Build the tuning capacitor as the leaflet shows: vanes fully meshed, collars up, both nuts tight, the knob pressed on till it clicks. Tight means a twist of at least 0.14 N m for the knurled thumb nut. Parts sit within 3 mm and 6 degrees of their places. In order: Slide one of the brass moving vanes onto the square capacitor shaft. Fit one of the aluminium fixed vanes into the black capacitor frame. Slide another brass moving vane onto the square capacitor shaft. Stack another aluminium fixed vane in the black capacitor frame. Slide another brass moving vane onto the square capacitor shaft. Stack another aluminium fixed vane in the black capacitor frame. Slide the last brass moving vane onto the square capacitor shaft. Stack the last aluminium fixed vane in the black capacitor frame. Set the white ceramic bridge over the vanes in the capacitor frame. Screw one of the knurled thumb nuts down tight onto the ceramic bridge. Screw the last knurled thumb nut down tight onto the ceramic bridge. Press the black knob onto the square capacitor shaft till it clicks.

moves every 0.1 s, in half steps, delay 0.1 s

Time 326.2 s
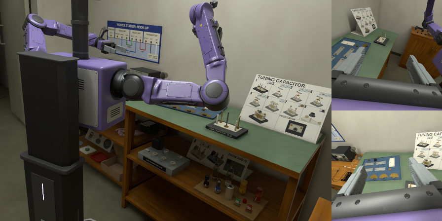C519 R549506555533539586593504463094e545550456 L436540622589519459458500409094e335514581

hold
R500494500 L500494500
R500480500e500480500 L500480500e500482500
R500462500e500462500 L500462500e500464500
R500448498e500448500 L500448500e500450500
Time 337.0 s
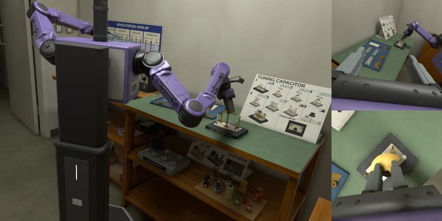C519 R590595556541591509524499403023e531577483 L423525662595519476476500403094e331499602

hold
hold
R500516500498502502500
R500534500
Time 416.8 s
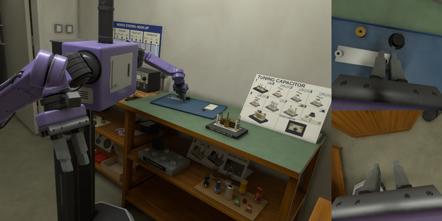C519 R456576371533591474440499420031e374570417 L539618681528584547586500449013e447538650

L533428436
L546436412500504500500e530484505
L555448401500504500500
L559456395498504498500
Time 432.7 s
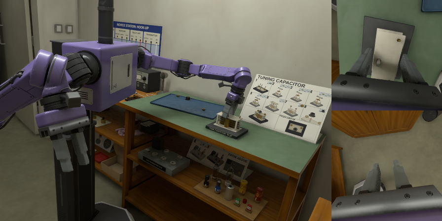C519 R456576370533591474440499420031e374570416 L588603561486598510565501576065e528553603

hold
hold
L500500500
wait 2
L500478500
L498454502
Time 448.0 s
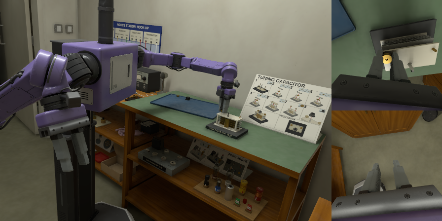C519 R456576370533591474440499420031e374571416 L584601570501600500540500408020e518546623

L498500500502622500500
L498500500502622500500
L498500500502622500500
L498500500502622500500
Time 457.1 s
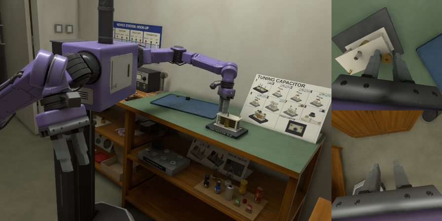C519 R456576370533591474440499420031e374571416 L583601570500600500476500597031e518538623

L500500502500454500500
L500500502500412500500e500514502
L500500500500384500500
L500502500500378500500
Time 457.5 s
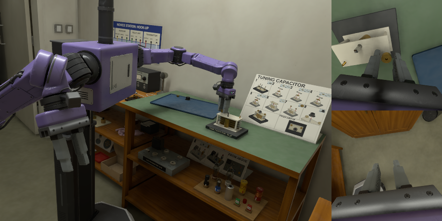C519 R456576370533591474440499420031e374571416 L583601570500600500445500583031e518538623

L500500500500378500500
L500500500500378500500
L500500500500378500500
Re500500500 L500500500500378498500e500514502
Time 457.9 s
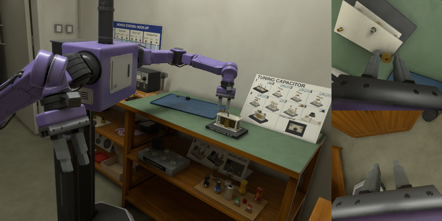C519 R456576370533591474440499420031e374571416 L583601570500600500402500519031e518540623

L500500500500378498500
L500500500500378500500
L500500500500378500500
L500500500500378500500
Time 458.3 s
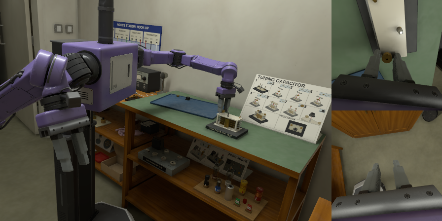C519 R456576371533591474440499420031e374571416 L583601570500600500417500444031e518542623

L500500500500378500500
L500500500500378500500e498516500
L500500500500378498500
L500500500500378498500
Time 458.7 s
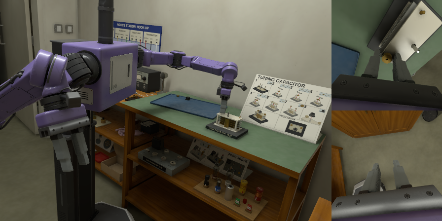C519 R456576370533591474440499420031e374571416 L583601570500600500481500402031e518544623

L500500500500378498500
L500500500498378500500
L500500500498378500500
L500500500500378500500e500514498
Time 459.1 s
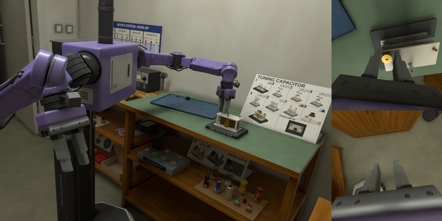C519 R456576370533591474440499420031e374571416 L583601570501600500556500417031e518546623

L500500500500378500500
L500500500500378500500
L500500500500376500500
L500500500500378500500
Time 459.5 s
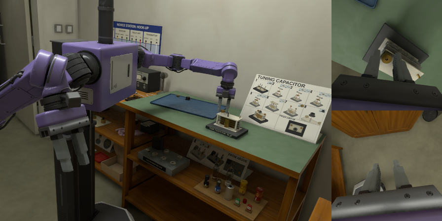C519 R456576370533591474440499420031e374571416 L583601570500600500598500482031e518548623

L500500500500378500500e498520498
L498500500498378500500
L500500500498378500500
L500500500500384500500
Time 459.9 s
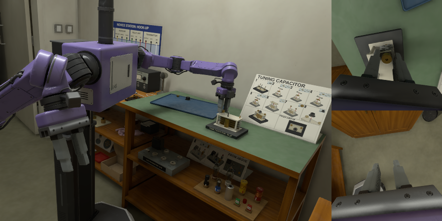C519 R456576370533591474440499420031e374571416 L583601570500600500582500557031e518551623

L500500500500422500500
L500500500500462500500
hold
L500500500500500500469
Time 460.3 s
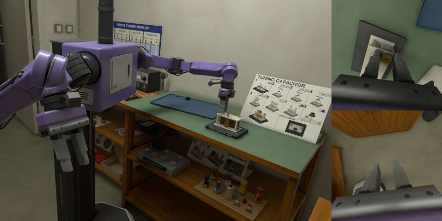C519 R456576370533591474440499420031e374571416 L583601570500600500549500587031e518553622

hold
hold
hold
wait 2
L500500500500544500500
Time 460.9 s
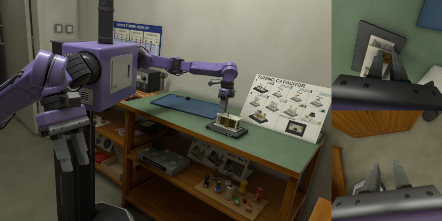C519 R456576370533591474440499420031e374571416 L583601570500600500549500587021e518553622

L500500500500588500500
L500500500500616500500
L500500500500620500500
L500500500500622500500e500488502
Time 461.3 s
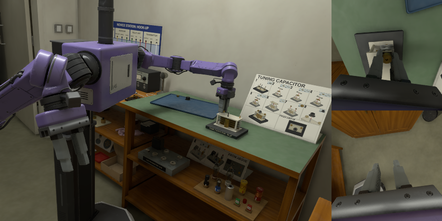C519 R456576371533591474440499420031e374571416 L583601570500600500587500549021e518551623

L500500500502622500500
L500498500502622500500
L500498500500622500500
L500498500500622500500
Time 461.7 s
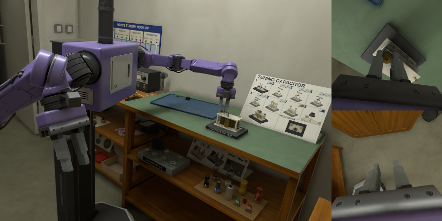C519 R456576371533591474440499420031e374571416 L583601570500600500596500473021e518549623

L500498500500622500500e498494502
L500498500500622500500
L500498500500622500500
L500498500500622500500
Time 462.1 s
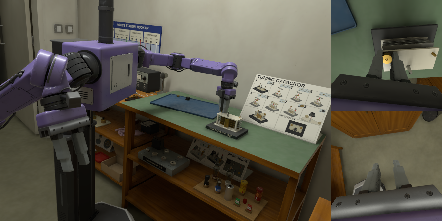C519 R456576371533591474440499420031e374570417 L583601570500600500549500413021e518547623

L500498500500622500500
L500498500500622500500
L498498500502622500500
L498498500502622500500e498492502
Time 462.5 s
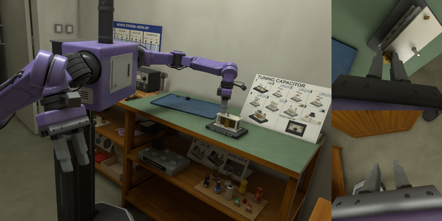C519 R456576371533591474440499420031e374570417 L583601570500600500473500404021e518544623

L498498500500624500500
L500498500500624500500
L500498500500622500500
L500498500500622500500
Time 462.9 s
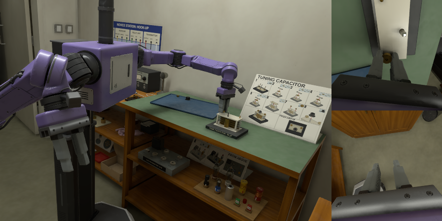C519 R456576370533591474440499420031e374571416 L583601570500600500412500452021e518542623

L500498500500622500500
L500498500502622500500e502496500
L500498502502622500500
L500498502500622500500
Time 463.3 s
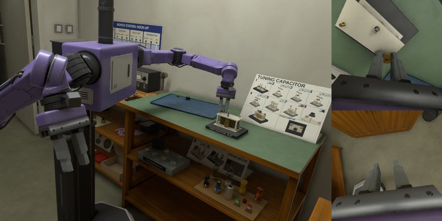C519 R456576370533591474440499420031e374571416 L583602570500600500404500528021e518540623

L500498502500622500500
L500498500500622500500
L500498500500616500510
L500498500500580500500
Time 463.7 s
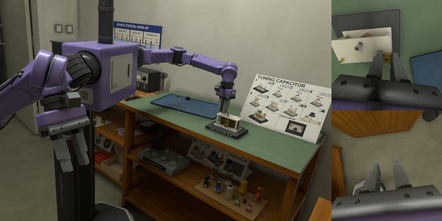C519 R456576370533591474440499420031e374571416 L583601570500600500452500588026e518539623

hold
hold
hold
L500500502500456500500
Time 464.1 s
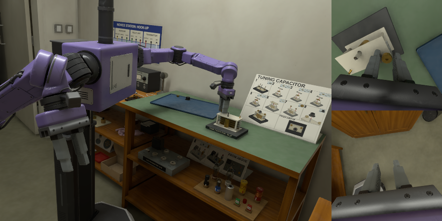C519 R456576370533591474440499420031e374571416 L583601570500600500476500597031e518538623

L500500502500412500500e500514502
L500500500500384500500
L500500500500378500500
L500500500500378500500
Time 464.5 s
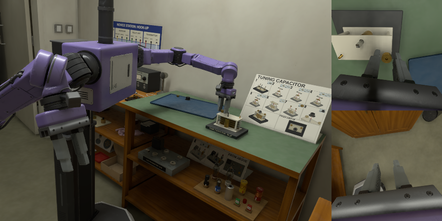C519 R456576371533591474440499420031e374571416 L583601570500600500429500571031e518539623

L500500500500378500500
L498500500500378500500
L500500500500378498500
Re500500500 L500500500500378498500e498514502
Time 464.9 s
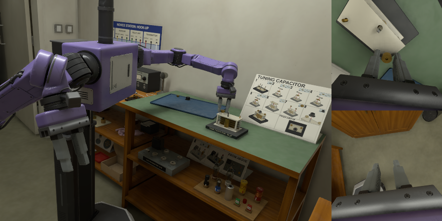C519 R456576370533591474440499420031e374571416 L583601570500600500400500500031e518540623

L500500500500378500500
L498500500498378500500
L500500500498378500500
L500500500500378500500
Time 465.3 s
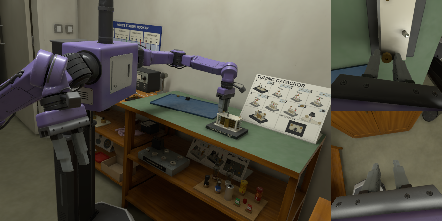C519 R456576370533591474440499420031e374571416 L583601570500600500430500429031e518543623

L500500500500378500500e498514500
L500500500500378500500
L500500500500378500500
L500500500500378500500
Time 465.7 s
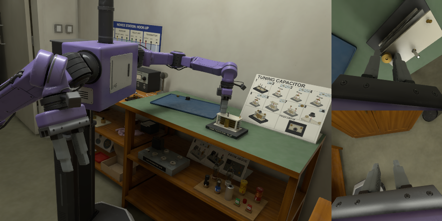C519 R456576370533591474440499420031e374570417 L583601570500600500501500400031e518545623

L500500500500378500500
L500500500500378500500e498518500
L500500500500378500500
L500500500500378500500
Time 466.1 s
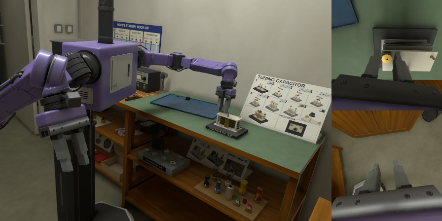C519 R456576370533591474440499420031e374570417 L583601570500600500571500430031e518547623

L500500500500378500500
L498500500500378500500
L500500500500378500500
L500500500500378500500
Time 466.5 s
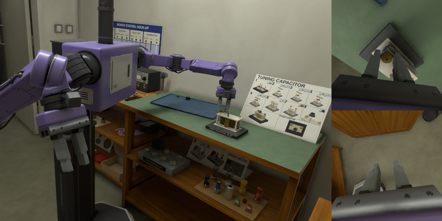C519 R456576370533591474440499420031e374571416 L583601570500600500600500501031e518549623

L500500500500378500500
L500500500500378500500e498518498
L500500500500386500500
L500500500500422500500
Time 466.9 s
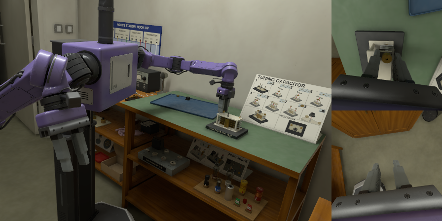C519 R456576370533591474440499420031e374571416 L583601570500600500570500572031e518551623

hold
hold
L500500500500500500469
hold
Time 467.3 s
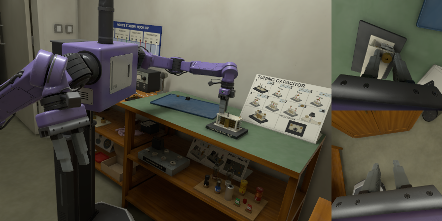C519 R456576370533591474440499420031e374571416 L583601570500600500550499587030e518553622

hold
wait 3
L500500500500544500500
L500500500500588500500
L500500500500616500500
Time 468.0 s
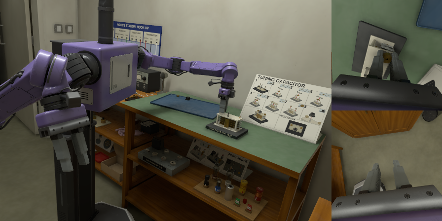C519 R456576371533591474440499420031e374571416 L583601570500600500556499583020e518553622

L500500500500620500500
L500500500500622500500e500490502
L500500500500622500500
L500500500500622500500
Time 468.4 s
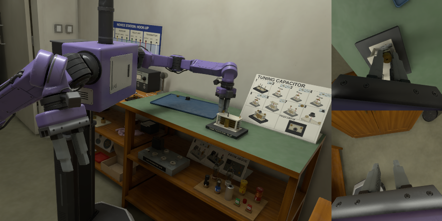C519 R456576371533591474440499420031e374571416 L583601570500600500598500521020e518550623

L500500500500622500500
L500500500500622500500
L500500500502622500500
L500500500502622500500e498492502
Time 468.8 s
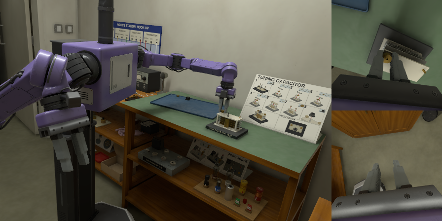C519 R456576371533591474440499420031e374571416 L583601570500600500584500446020e518547623

L500500500502622500500
L500500500500622500500
L500500500502622500500
L500500500502624500500
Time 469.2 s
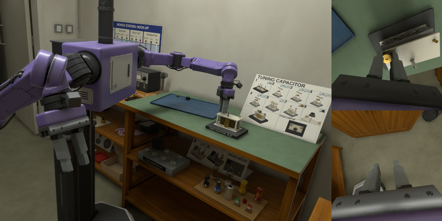C519 R456576371533591474440499420031e374571416 L583601570500600500521500402020e518545623

L500500500500482500500
hold
hold
hold
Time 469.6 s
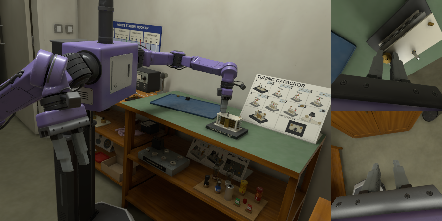C519 R456576371533591474440499420031e374571416 L583601570500600500504500400020e518544623

hold
L500500500500518500500
L500500500500538500500
L500500500500552500500
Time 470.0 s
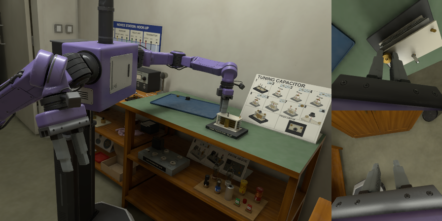C519 R456576370533591474440499420031e374571416 L583601570500600500507500400020e518544623

L500500500500556500500
L500500500500558500500
L500500500500554500500
L500500500500538500500e502504498
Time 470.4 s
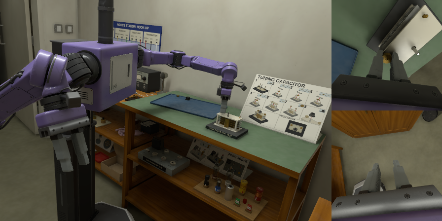C519 R456576370533591474440499420031e374571416 L584601570500600500475500403020e518543623

hold
hold
hold
L500500500500502500510
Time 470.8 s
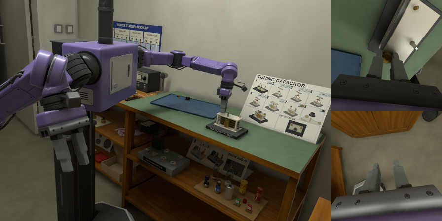C519 R456576370533591474440499420031e374571416 L584601570500600500460500408021e518544623

hold
hold
hold
hold
hold
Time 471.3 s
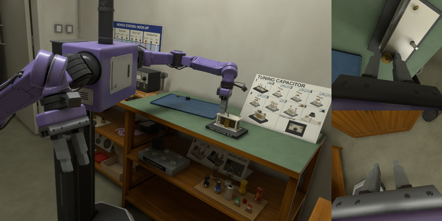C519 R456576370533591474440499420031e374571416 L584601570500600500459500409031e518544623

L498476502
L494454508500498500500
L480442533500488500500
L463448562500478500500
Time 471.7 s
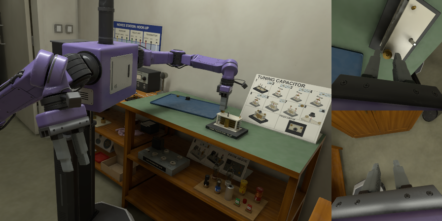C519 R456576370533591474440499420031e374571416 L583596571500600500460500408031e518542624

L446466589500468500500
L437486605500464500500
L435502611500460502500
L435508613500460502500
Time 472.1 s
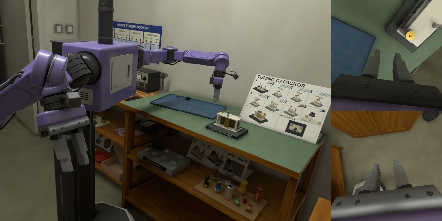C519 R456576371533591474440499420031e374571416 L573591588501600500479500402031e507540635

L437508613500460502500
L438510615500460502500
L440510617500458502500
L442512617500458500500e405498533
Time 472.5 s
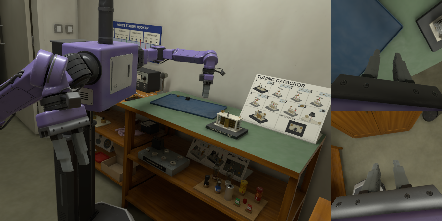C519 R456576370533591474440499420031e374571416 L562592609500600500504500400031e489541646

L446512617500460500500e409496525
L448512619500460502500e417496518
L448514619500460502500e424500512
L452514619502460502504e432500509
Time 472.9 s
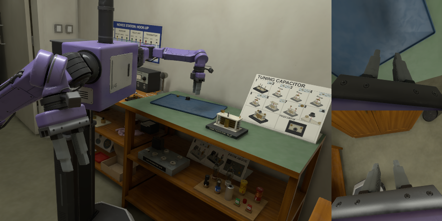C519 R456576371533591474440499420031e374570417 L552594631500600499531499405031e472541651

L454514618502460500500e440500503
L454516620502460500500e450498500
L456516622500462500500
L458516622500462500500
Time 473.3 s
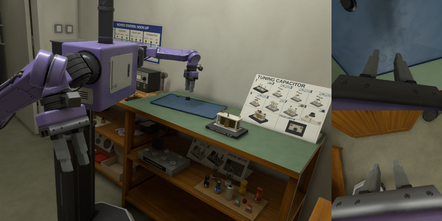C519 R456576370533591474440499420031e374571416 L543597653500600500554500416035e460541652

L462516622500460500500
L464518622502460502500
L466520622502462502500
L468522620502462500500
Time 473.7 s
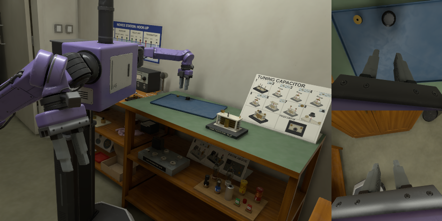C519 R456576371533591474440499420031e374571417 L536600676500600499574500432035e456541652

L473528607502466500500
L478534591502470500500
L485538561500480500500
L494538534
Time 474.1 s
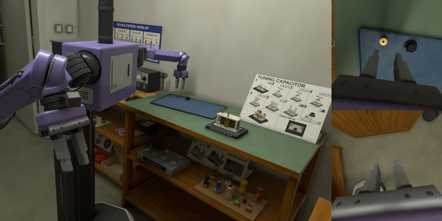C519 R456576371533591474440499420031e374571417 L531606695500600499586500450035e459543652

L499526514502496500500
hold
hold
hold
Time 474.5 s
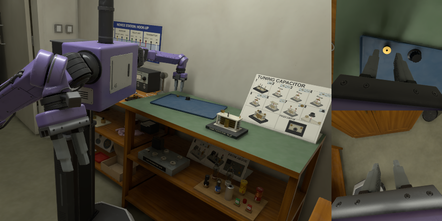C519 R456576371533591474440499420031e374571417 L530610698500600500588500452035e462544652

L500516498
L500534498
L502548500
L502550500
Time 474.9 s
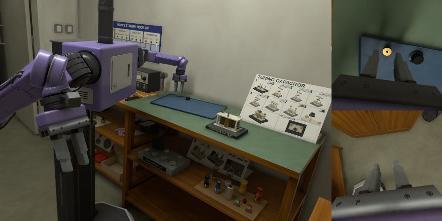C519 R456576370533591474440499420031e374571417 L530614698500600500588500452035e462545652

L500540500
L500524500
L500510500
hold
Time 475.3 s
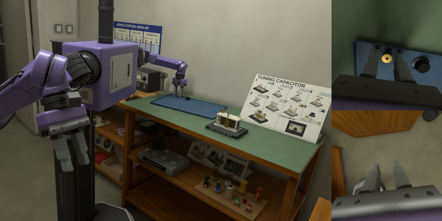C519 R456576371533591474440499420031e374571417 L530621698500600500588500452035e463547651

hold
L500500500500502500465
hold
hold
hold
